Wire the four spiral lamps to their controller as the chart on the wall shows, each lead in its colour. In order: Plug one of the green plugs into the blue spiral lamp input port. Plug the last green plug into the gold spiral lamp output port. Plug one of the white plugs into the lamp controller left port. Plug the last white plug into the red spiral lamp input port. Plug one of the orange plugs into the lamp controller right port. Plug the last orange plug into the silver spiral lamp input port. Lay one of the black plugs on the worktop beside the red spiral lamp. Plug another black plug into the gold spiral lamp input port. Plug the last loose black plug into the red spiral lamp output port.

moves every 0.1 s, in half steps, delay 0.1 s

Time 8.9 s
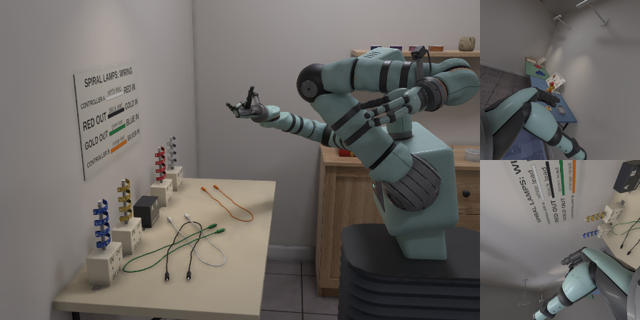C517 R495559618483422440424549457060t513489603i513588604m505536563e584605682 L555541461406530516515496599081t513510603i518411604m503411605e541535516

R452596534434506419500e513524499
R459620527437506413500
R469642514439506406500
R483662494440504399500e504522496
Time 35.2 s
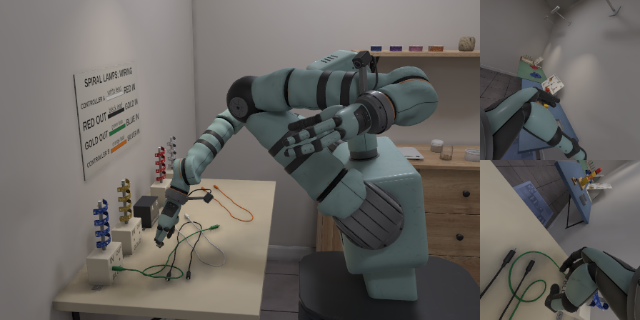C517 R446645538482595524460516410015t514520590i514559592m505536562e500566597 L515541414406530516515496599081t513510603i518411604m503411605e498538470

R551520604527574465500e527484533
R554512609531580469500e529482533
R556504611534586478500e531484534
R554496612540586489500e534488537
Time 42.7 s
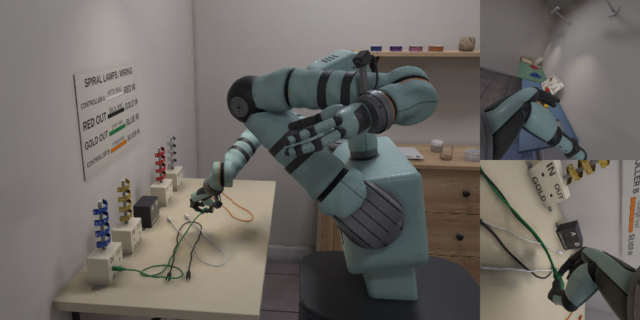C517 R466650603514589543405500531002t514527590i515548592m505537556e524578626 L515541414406530516515496599081t513510603i518411604m503411605e498538470

R476494484500464500500
R476494484500464500500
R476494484500464500500
R476496484499464501500t501504499m500501499
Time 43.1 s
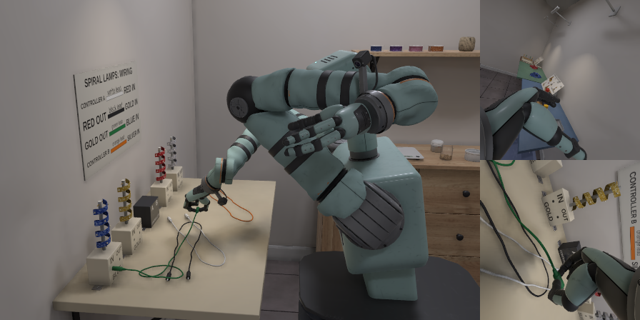C517 R460648599501589546400500503002t514527590i516548592m505537556e526577627 L515541414406530516515496599081t513510603i518411604m503411605e498538470

R475498486499464501500i501495498
R473498484500466500500t501505498i501495497m500501498
R475498483500464500500t501506498i501494497m500500498
R476500484499464499500t500504499i500496498
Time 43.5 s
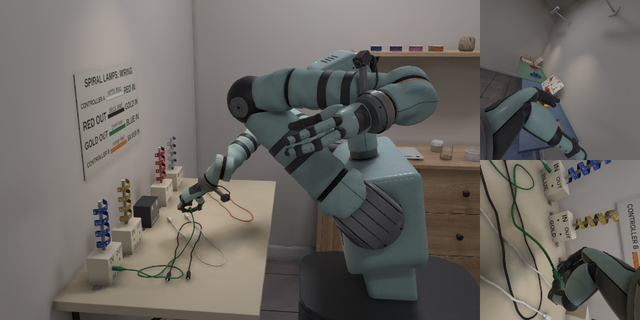C517 R455647595489589544403500476002t515528590i516547592m505538555e528577628 L515541414406530516515496599081t513510603i518411604m503411605e498538470

R475502486499464499500t500503499i500497498
R475502486500464500500i500496498m500500501
R475504486500464500500t501504498
R475504486500464500500t501505498i501495497m500501500e504484501
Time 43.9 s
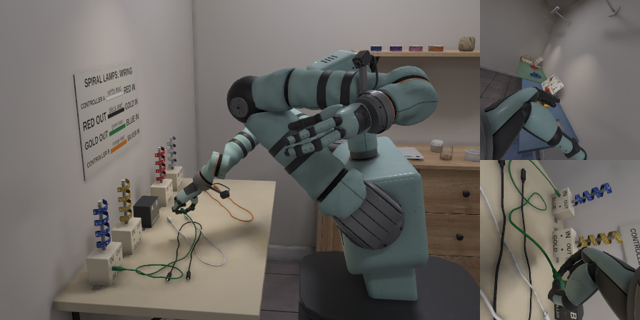C517 R450647592477589540413500450002t514527591i515548592m505537554e528577629 L515541414406530516515496599081t513510603i518411604m503411605e498538470

R475506486499464499500t501506498i501494497m500500499
R475506486499464499500i501494496
R475506486500464500500m500500499
R473506487500464500500
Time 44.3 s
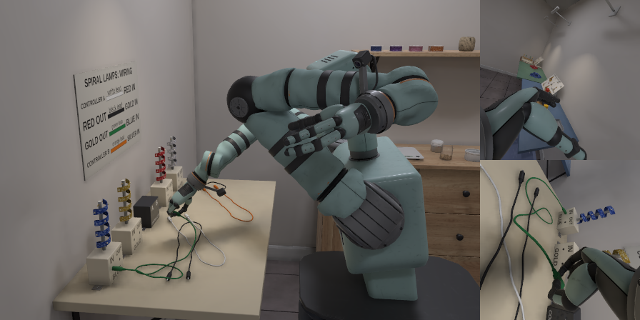C517 R445647588468589532430500428002t515528590i515547592m505538553e525574626 L515541414406530516515496599081t513510603i518411604m503411605e498538470

R472506491500464500500
R472506491501464501500
R475506491501464501500
R479506493500464500500
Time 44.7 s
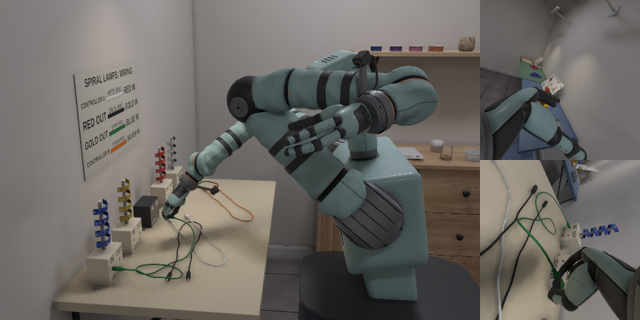C517 R439648585460589522452500412002t515528591i515547591m505538553e521574623 L515541414406530516515496599081t513510603i518411604m503411605e498538470

R479506493500466500500
R476508490500470500500
R463512483499476501500
R452516480499480501500e470522479
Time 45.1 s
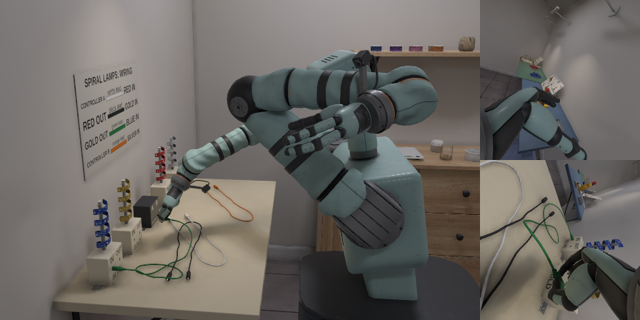C517 R435649583456589511476500403002t515528591i515547591m505538553e519586624 L515541414406530516515496599081t513510603i518411604m503411605e498538470

R455516483500486500500e472514477
R466514488500490500500
R480510494
hold
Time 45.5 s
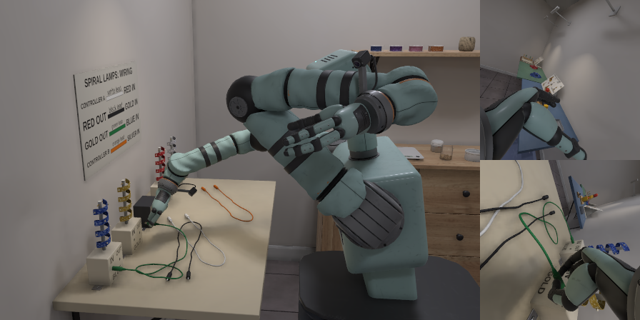C517 R427652579455589505488499401002t515528591i515547591m505538553e511593617 L515541414406530516515496599081t513510603i518411604m503411605e498538470

Rt501505498i501495497
Rt501503499i501496498
Rt500502499i500497498m500500501
Rm500499502
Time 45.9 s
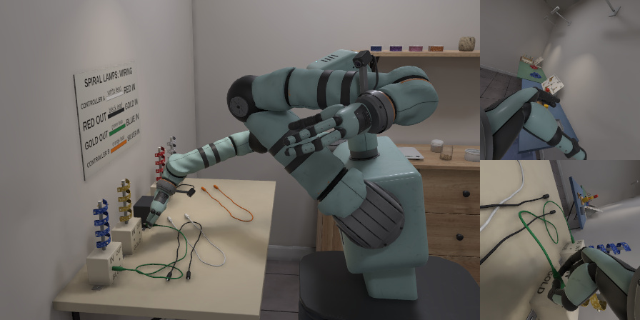C517 R426652579454589505488499401002t515528591i515548591m505538553e511593617 L515541414406530516515496599081t513510603i518411604m503411605e498538470

R496502501501500499500t500503499
Rm500500502
hold
hold
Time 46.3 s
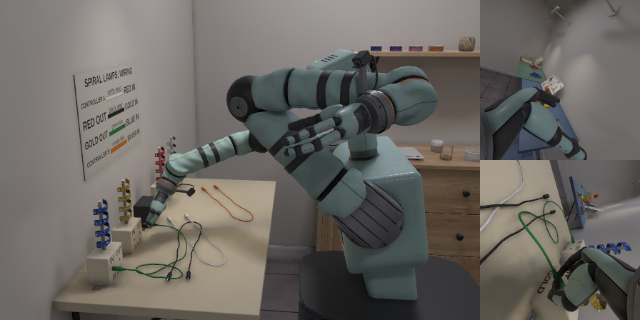C517 R426652579455589505488500401002t515527591i515548591m505537555e511593617 L515541414406530516515496599081t513510603i518411604m503411605e498538470

hold
hold
R493504499
hold
R494502500
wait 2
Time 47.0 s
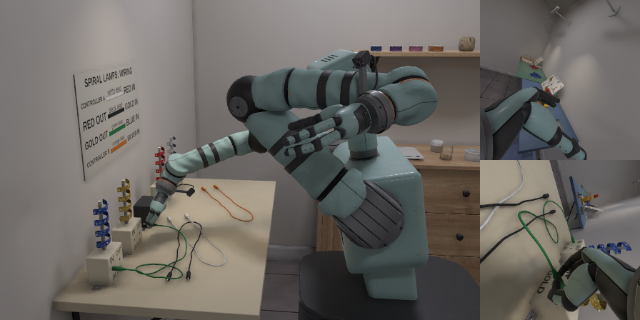C517 R426652579455589505488500401002t515527591i515548591m505537556e510593617 L515541414406530516515496599081t513510603i518411604m503411605e498538470

R494514500
R492526500
R492530500500500497500
R492530500e506516506
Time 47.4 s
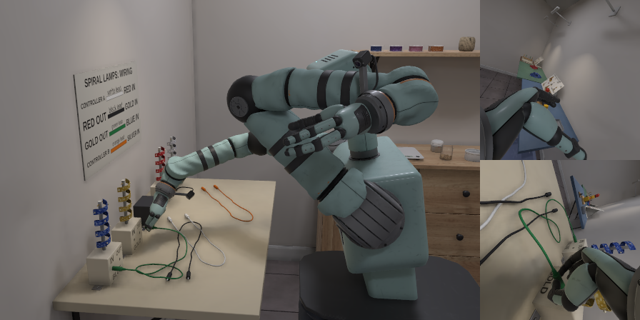C517 R425655579455589505488500401002t515527591i515548591m505537556e510595616 L515541414406530516515496599081t513510603i518411604m503411605e498538470

R493526501501500499500
R493520501501500499500
R490510501
R486504500
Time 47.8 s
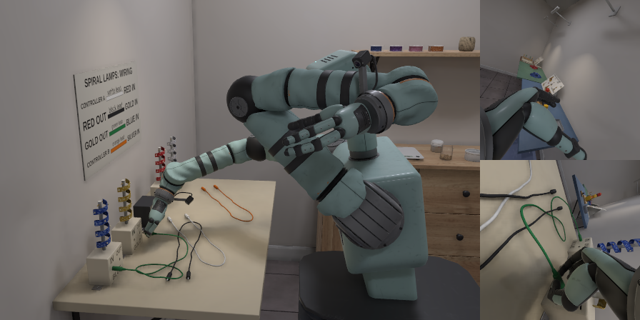C517 R425660579457590505488500401002t515527591i515548591m505537556e509599615 L515541414406530516515496599081t513510603i518411604m503411605e498538470

R484502498
R484504501
R486504503e508502509
Re508504511
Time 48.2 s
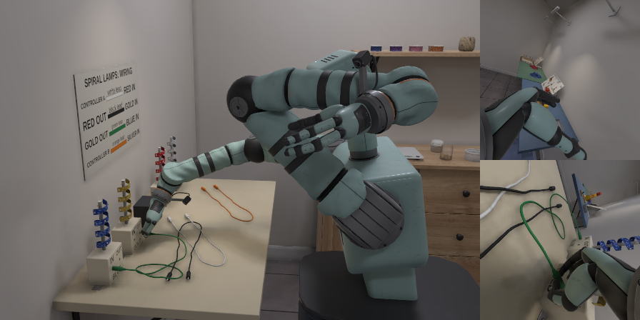C517 R423660579457590505488500401002t515527591i515548591m505537556e507600613 L515541414406530516515496599081t513510603i518411604m503411605e498538470

R491502503i501497499
R491502503
hold
R492504500t500504498i500496498
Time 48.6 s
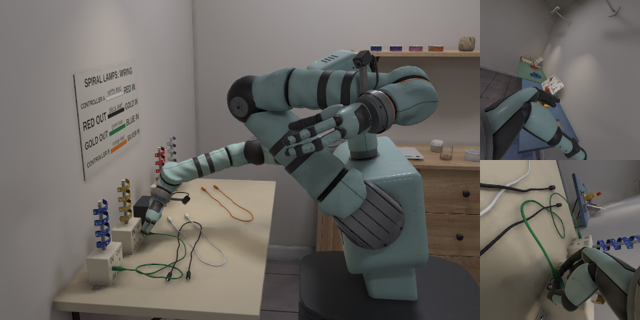C517 R422660579457590505488500401002t515527591i516548591m505537556e507602612 L515541414406530516515496599081t513510603i518411604m503411605e498538470

Rt500505498i500495498m500500499
Rm500500498
Rt500506498i501494497
Rt500510495i502490494
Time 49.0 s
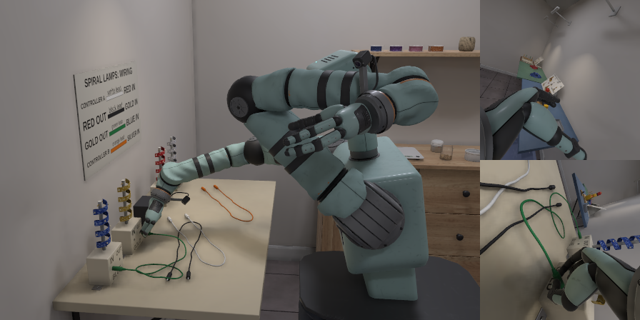C517 R422660579457590505488500401002t515527590i515547592m505538554e507602612 L515541414406530516515496599081t513510603i518411604m503411605e498538470

R490502504t501516492i503485490
R489500506t502519490i504483488
R487500504
R484502504i504482487m500500499
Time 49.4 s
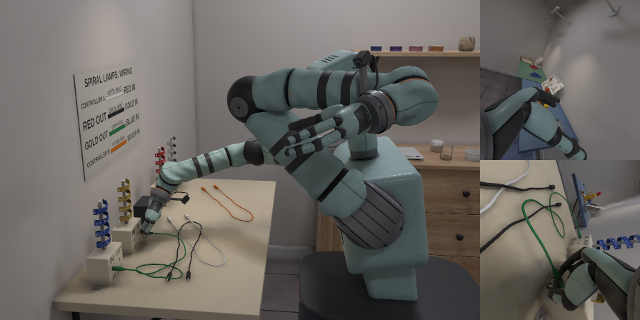C517 R422660579457590505488500401001t515529590i516548592m505537554e507602612 L515541414406530516515496599081t513510603i518411604m503411605e498538470

R482502507
R482502507
R480502508
R479502510
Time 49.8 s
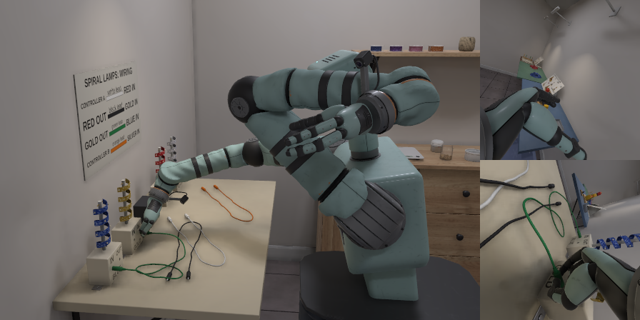C517 R421660579457590505489500401001t516529590i515548592m505537553e506603610 L515541414406530516515496599081t513510603i518411604m503411605e498538470

R480502508
R483502508
R482502507e510500510
Re508502511
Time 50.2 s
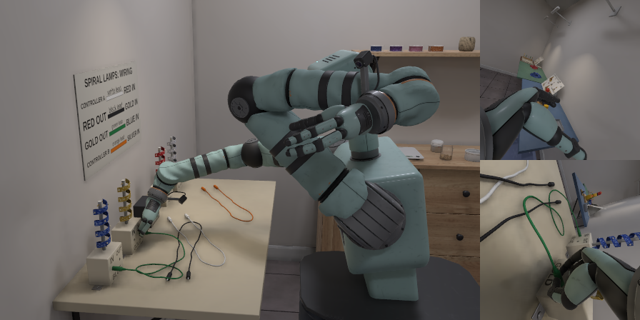C517 R420660580457590505489501401001t516529590i515548592m505537553e505603609 L516541414406530516515496599081t513510603i518411604m503411605e498538470

hold
hold
hold
R487502504t500514492i503485490
R489502500t500506498i501494497
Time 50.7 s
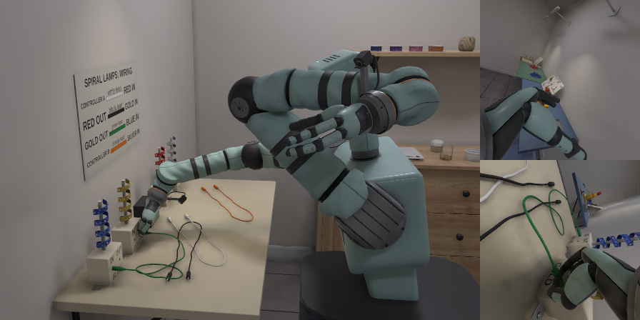C517 R419660580457590505489501401001t517529590i515548592m505537553e505605609 L515541414406530516515496599081t513510603i518411604m503411605e498538471

R490502499t500499500i499500500
R492502497t500499500i500501500
Rt500498500i500502500
R493500499t499498500i500503500
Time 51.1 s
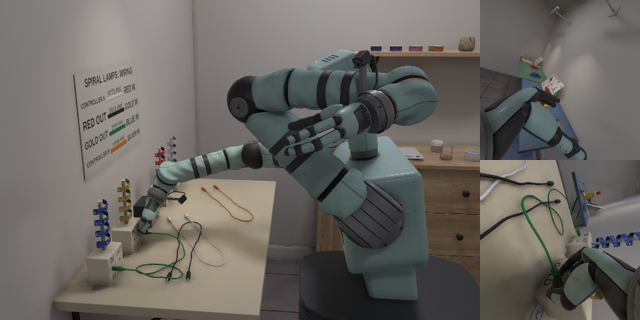C517 R419659579456590505488500401003t517527590i515549592m505537553e505604609 L515541414406530516515496599081t513510603i518411604m503411605e498538470

R499490499500502500500t499496500i499506500m500500501
R507478499500506500500t497492500i499509499m500499505
R516466499500510500500m500499506
R521458496500512500500t498497500m500499506
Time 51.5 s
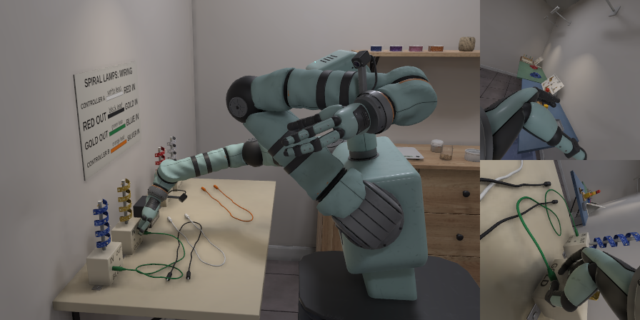C517 R420657579456590506486500401010t516522590i515555592m505537554e507602612 L515541414406530516515496599081t513510603i518411604m503411605e498538470

R524462493501516501500m500500505
R523470492504520507500
R521480490507524513500t500501500
R521488490507528516500e530426521
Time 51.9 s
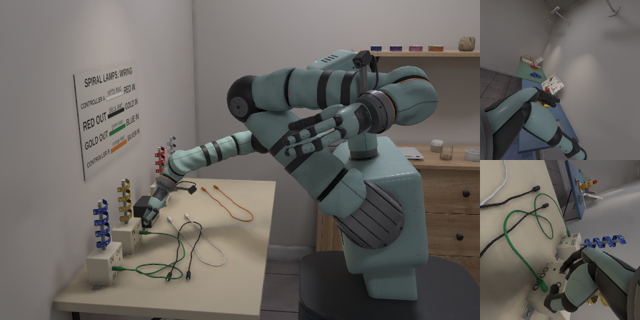C517 R426648578455588514473502404015t514519590i514559591m505536561e513592619 L515541414406530516515496599081t513510603i518411604m503411605e498538470

R523494489507528516500
R526496486507526516500
R523496486506526517500
R516494487507528518500e521522519
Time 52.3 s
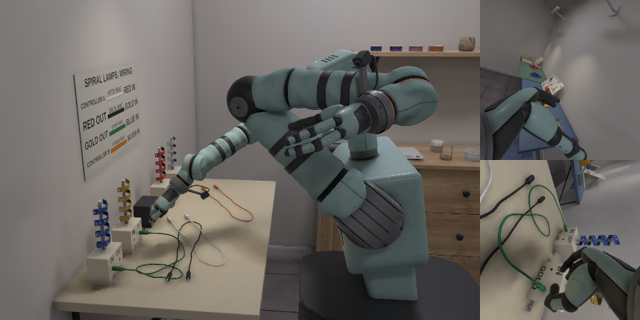C517 R432645576449581529454502411015t514520590i514559591m505536562e517582622 L515541414406530516515496599081t513510603i518411604m503411605e498538470

R513492490506530514500
R511492489503532509500
R511494489501534501500
R513494487500536500500
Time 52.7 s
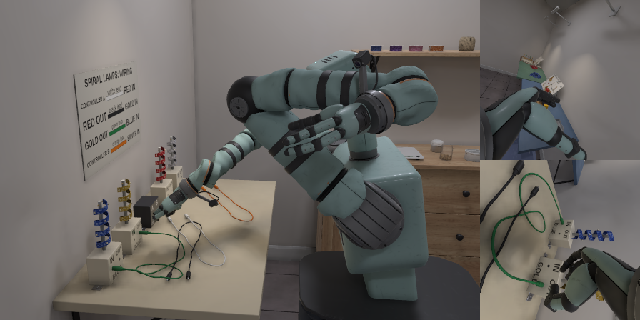C517 R437643574449574543435500424015t514520590i514559591m505536562e518587623 L515541414406530516515496599081t513510603i518411604m503411605e498538470

R510494487501534501500
R509496489501532501500
R509498492501530499500
R506498492501526499500
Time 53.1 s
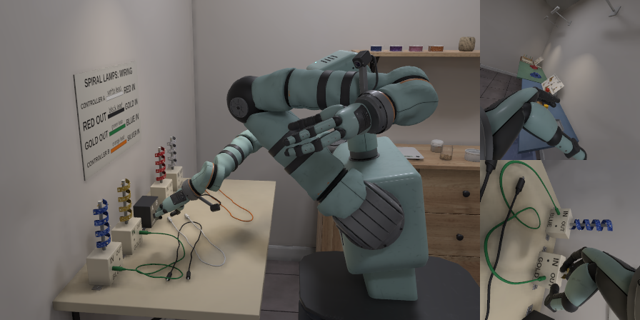C517 R440641572461574555418499443015t514520590i514559591m505536562e513589620 L515541414406530516515496599081t513510603i518411604m503411605e498538470

R504498493501520499500
R503498494500514500500
R499500496500508500500
hold
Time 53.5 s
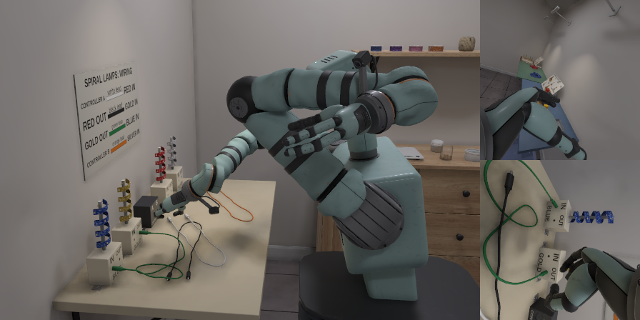C517 R442640570471574560410499457015t514520590i514559591m505536562e510589616 L515541414406530516515496599081t513510603i518411604m503411605e498538470

R497504500
hold
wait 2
B500497500
B500487500
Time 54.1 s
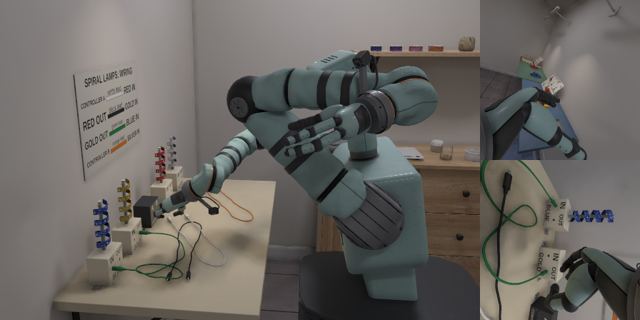C517 R442640570471574561409499458015t514520590i514559591m505536562e509590616 L515541414406530516515496599081t513510603i518411604m503411605e498538470

B500473500
B501460500
B501450501
B500443501
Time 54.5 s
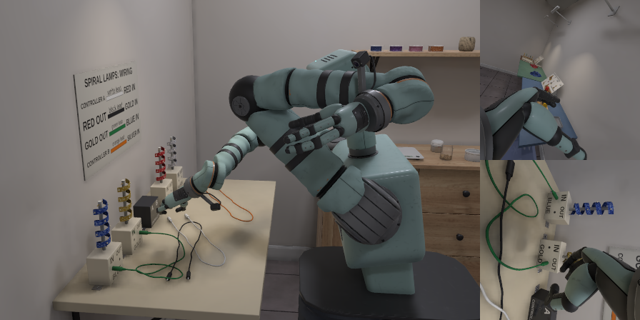C517 R444640580471574561409500458015t514520590i514559591m505536562e510590627 L516541423406530516515495599081t513510603i518411604m503411605e499538482

B500441500
B501443500
B501448501
B501456501
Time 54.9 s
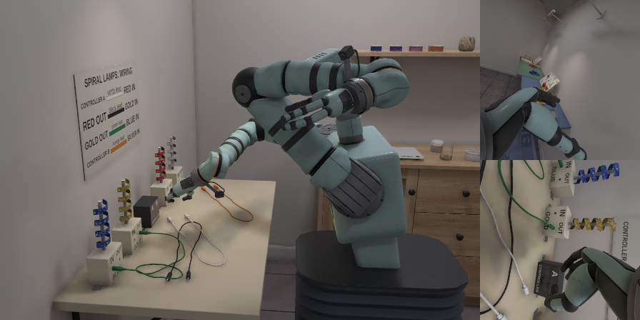C517 R445641608472575560409499458015t514520590i514559591m505536562e512589651 L518540453406531516515497599081t513510603i518411604m503411605e502536504

B500467500
B500480500
hold
hold
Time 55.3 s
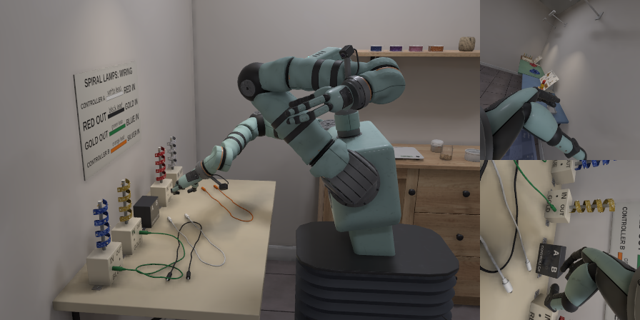C517 R447641622471574560409499458015t514520590i514559591m505536562e513589665 L521541466406530515515496599081t513510603i518411604m503411605e504536518

hold
hold
hold
hold
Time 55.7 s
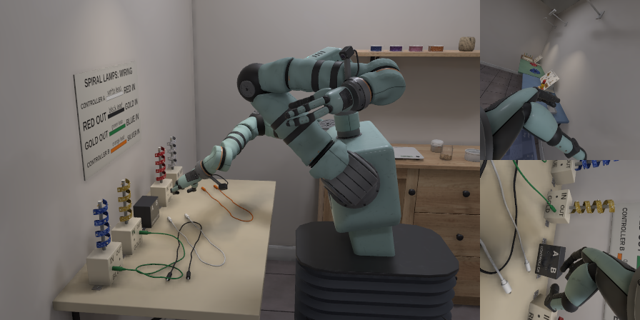C517 R447640620471574561409500458015t514520590i514559591m505536562e513589666 L521541464406530516515496599081t513510603i518411604m503411605e504536518

hold
hold
hold
hold
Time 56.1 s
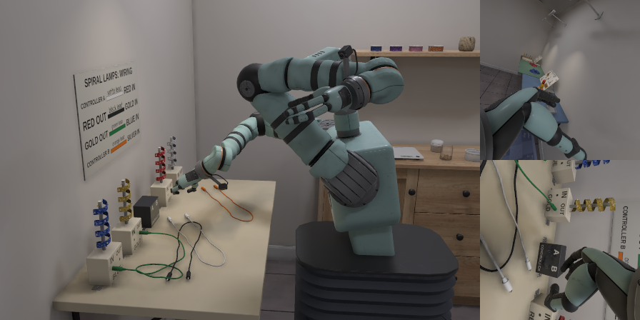C517 R447641621471574561409500458015t514520590i514559591m505536562e513589666 L520541465406530515515496599081t513510603i518411604m503411605e504536518

R486516500494500497500
R473530498487500493500
R468534495483500491500
R468534495480500491500
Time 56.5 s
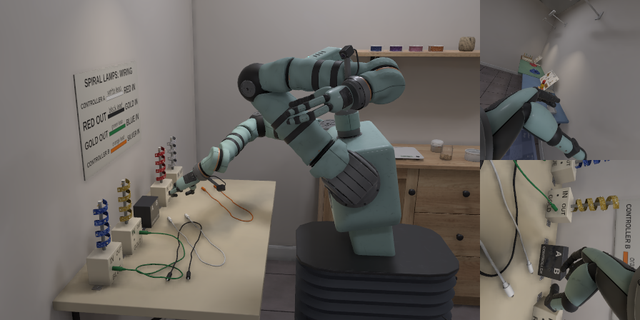C517 R445644621473578557409500458015t514520590i514559591m505536562e513591665 L521541465406530515515496599081t513510603i518411604m503411605e504536518

R469536500479500490500
R472534503482500493500
R474536505490500496500
R476538507496500499500
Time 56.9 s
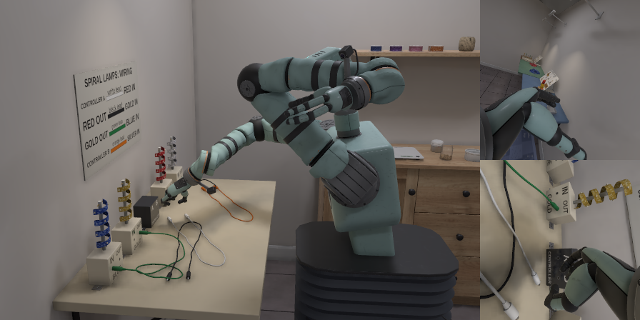C517 R438652620479587545409500458015t514520590i514559591m505536562e512595664 L521541465406530516515496599081t513510603i518411604m503411605e504536518

R480530505
R486522503
R490512501
hold
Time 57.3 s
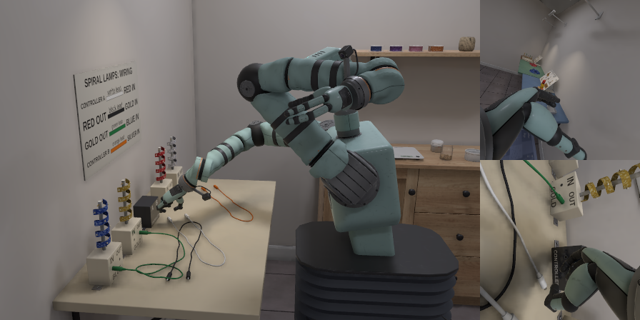C517 R435658622480588544409500458015t514520590i514559591m505536562e511599663 L520541465406530516515496599081t513510603i518411604m503411605e504536518

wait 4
R499500499
R500498497
hold
hold
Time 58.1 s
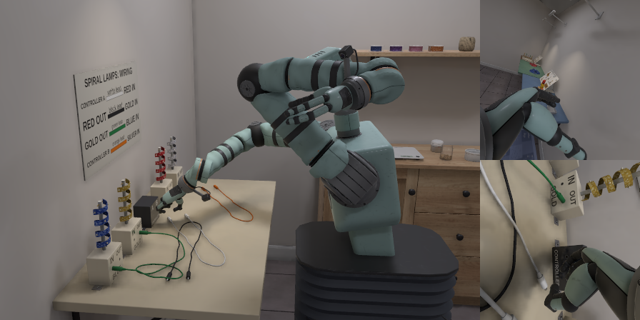C517 R435659622480588544409500458015t514520590i514559591m505536562e511599663 L521541465406530515515496599081t513510603i518411604m503411605e504536518

hold
R496516504
R493532510501498499500
R491538508
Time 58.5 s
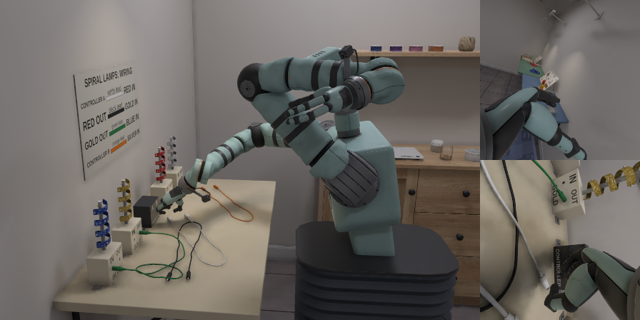C517 R434661623480588544409500458015t514520590i514559591m505536562e512600663 L521541465406530515515496599081t513510603i518411604m503411605e504536518

R494538506
R497530503
R499520499
R497512497
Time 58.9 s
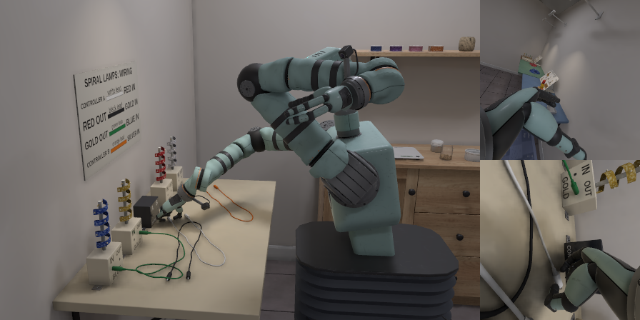C517 R434668624480587544410501457015t514520590i514559591m505536562e512604662 L520541465406530515515496599081t513510603i518411604m503411605e504536518

hold
Ri500500501
Rt500500501
Rt500502501i500498501
R497504500t500505501i500496501
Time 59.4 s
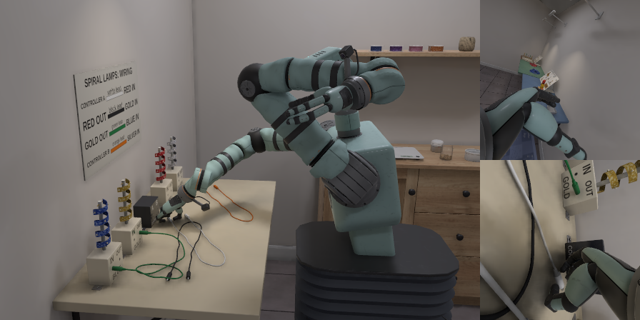C517 R433668624479587544410500457014t514520590i514558591m505536562e512605662 L521541465406530515515496599081t513510603i518411604m503411605e504536518

R497504503
R497504503t501504500i501495500e507492510
Ri501495500e507492510
Ri501495500
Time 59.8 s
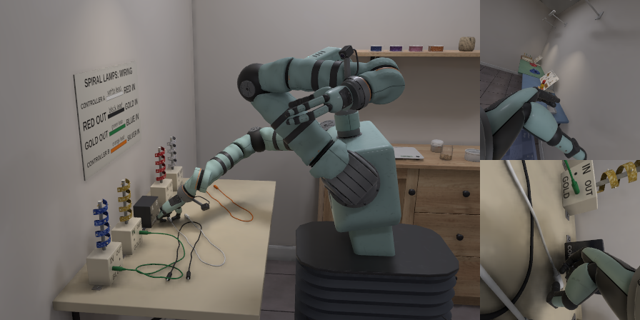C517 R433668624479587544410500457008t514525591i515554591m505536562e512604662 L521541465406530515515496599081t513510603i518411604m503411605e504536518

Rt500502500i500495501
Rt500502500i500496501
Rt500503500i500496501
R499504499i501495500
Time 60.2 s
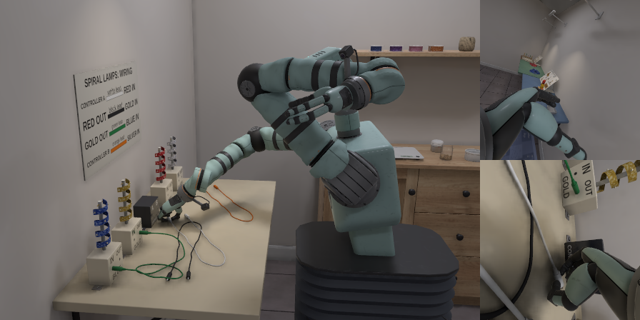C517 R433668624479587544410500457003t514527591i515549592m505536562e511604662 L521541465406530515515496599081t513510603i518411604m503411605e504536518

Rt500499499i500499499
Rt501502498i501497498m500500499
R499500499t501505497i501495497m500500497
R499490499
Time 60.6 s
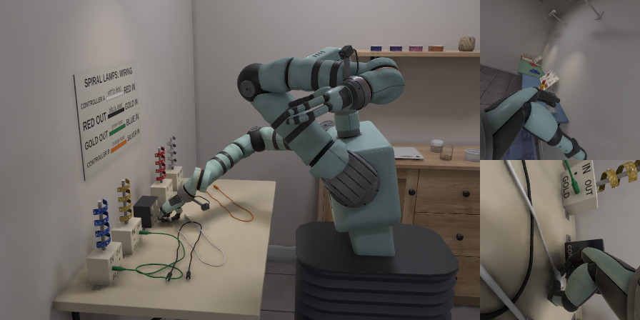C517 R433668624480588544410500457003t514527590i516548591m505536561e511604662 L521541465406530515515496599081t513510603i518411604m503411605e504536518

R499478499500498500500m500500497
R504464499500496500500t500503499i500497499m500500497
R511456497500492500500t500502500i500498500
R518452493500484500500i500497499m500500498
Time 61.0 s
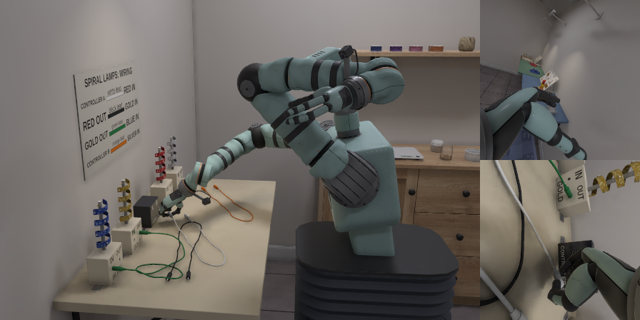C517 R434662624478587543411500455002t515527590i515548591m506537557e512601664 L521541465406530516515496599081t513510603i518411604m503411605e504536518

R521452490500476500500
R518464490500470500500t501503498m500501499
R514476489500468500500t501504498i501496498m500501498
R511484489501466499500t501505498
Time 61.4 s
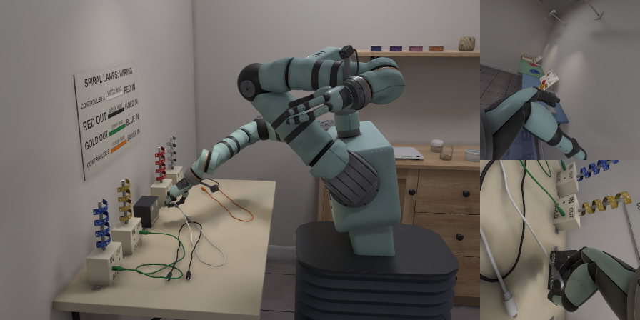C517 R439653623470587538421499439002t515527590i515547592m506537556e517594669 L521541465406530515515496599081t513510603i518411604m503411605e504536518

R510486487500466497500t500505498i501495497m500500498
R507490487499466499500t500506498
R503492486499466499500e515474513
R499494487499466499500i501494497
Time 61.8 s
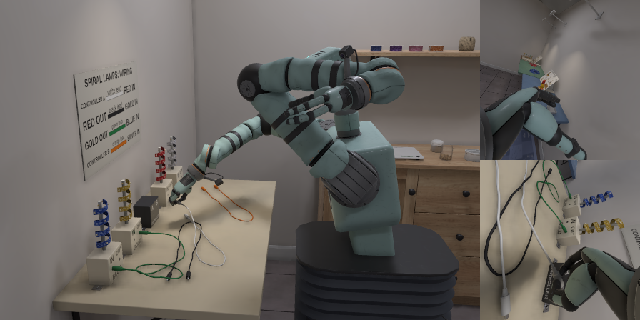C517 R441650620461587529440500420002t515527590i515547591m506537554e520590672 L521541465406530515515496599081t513510603i518411604m503411605e504536518

R494496489499466499500m500501499
R490498490500466500500
R489500491501466499500t501504498i501496498
R486502491501468499500t500503499i500497499m500499501
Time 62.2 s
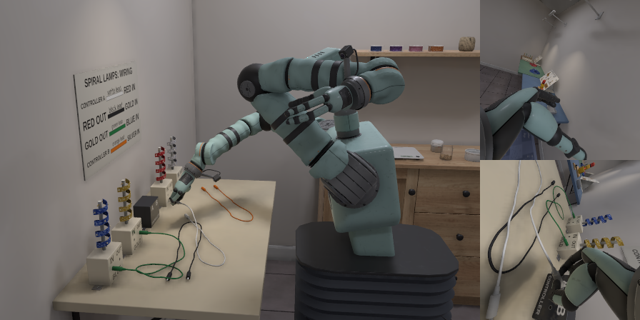C517 R440649618455587518462500407002t515527590i515547591m506538553e520586672 L521541465406530515515496599081t513510603i518411604m503411605e504536518

R483504491500472500500m500499502
R473508487500476500500t500504499i501496498
R463512483500480500500i501495497
R465514484500484500500t501505498m500500499
